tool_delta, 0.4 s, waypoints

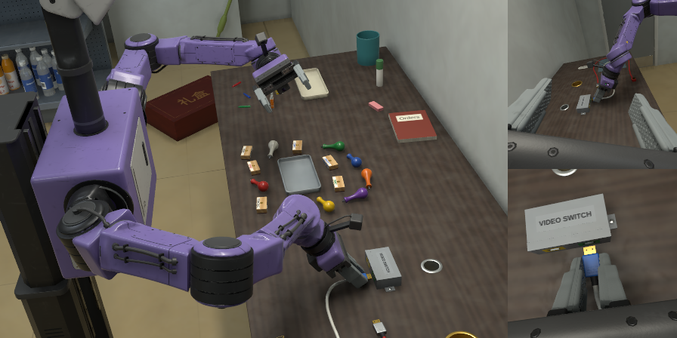R 117 988 1063, 56 83 6, 11 0 -99, 19. L 1 737 1417, 24 7 -97, -90 40 -19, 94. Camera 1009, -6 55 83, 100 10 0

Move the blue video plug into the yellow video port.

R493474495500499500481 L501501500500500500500
